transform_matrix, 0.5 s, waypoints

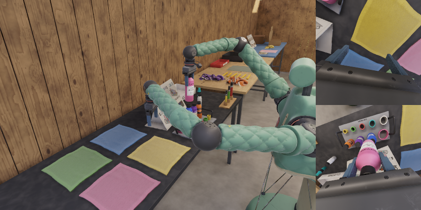R 719 -126 334, 0 0 -100, 32 95 0, 60. L 888 177 183, 0 0 -100, 0 100 0, 110. Base. Camera 464 1257 774, 31 -87 -39, -95 -32 -5
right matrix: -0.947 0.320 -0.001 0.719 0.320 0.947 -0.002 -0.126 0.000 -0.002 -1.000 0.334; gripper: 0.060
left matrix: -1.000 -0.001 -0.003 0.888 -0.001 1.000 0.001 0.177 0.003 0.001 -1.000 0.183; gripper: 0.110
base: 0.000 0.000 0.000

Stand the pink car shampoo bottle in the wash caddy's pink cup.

right matrix: -0.947 0.321 0.000 0.730 0.321 0.947 0.002 -0.087 0.000 0.002 -1.000 0.334; gripper: 0.052
left matrix: -1.000 -0.001 -0.001 0.888 -0.001 1.000 0.001 0.176 0.001 0.001 -1.000 0.183
